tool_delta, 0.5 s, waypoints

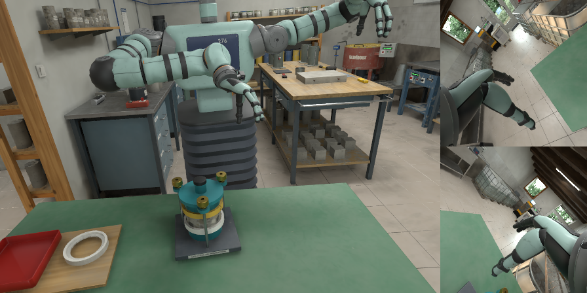R 57 227 646, 14 94 -31, 44 -34 -83, 81, tips 13 -10 103, 20 89 104, 5 90 105. L 404 53 793, 0 100 0, -15 0 99, 81, tips 13 10 103, 20 -89 104, 5 -89 105. Base. Camera 574, -3 42 91, 100 7 0

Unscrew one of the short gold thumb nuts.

R443421542540492556500t500500500i499500500 L500500500500500500500t500500500i500500500m500500500 B500500500
